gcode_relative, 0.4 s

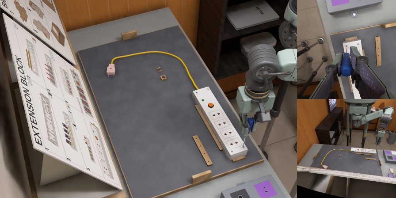R 519 250 158, 0 3 -100, 99 -13 -1, 13. Base. Camera 972 861 1124, -17 -63 -76, -96 28 -2

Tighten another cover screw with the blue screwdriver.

G91 G1 X-1.3 Y0.0 Z-2.2 A0.0 B-0.1 C1.8 S5.2
